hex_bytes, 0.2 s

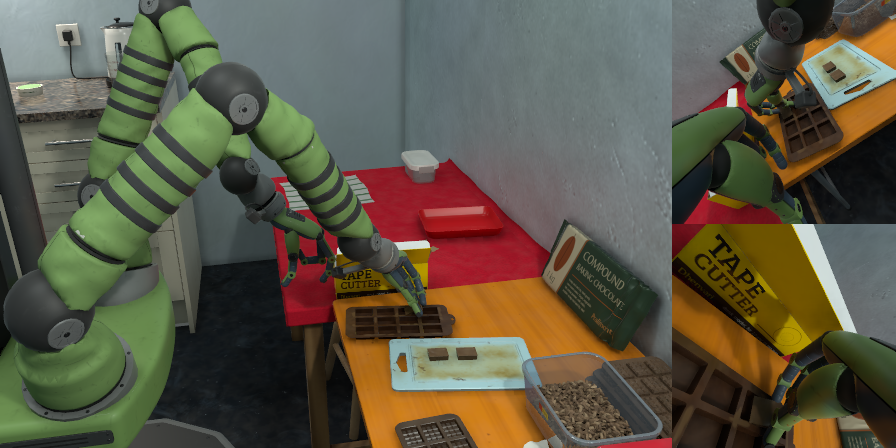R 140 689 1163, 48 88 -3, 21 -8 97, 20, tips 15 19 147, 23 60 143, 6 47 143. L -91 620 1165, 0 100 0, -100 0 -9, 39, tips 16 -2 145, 15 -79 143, 6 -34 81. Camera 718, -2 40 92, 100 4 0

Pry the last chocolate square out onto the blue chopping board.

7D680B7D78388D57F5F5A800800800800800800800800800800800800800800800AA5800800800800800800800800800
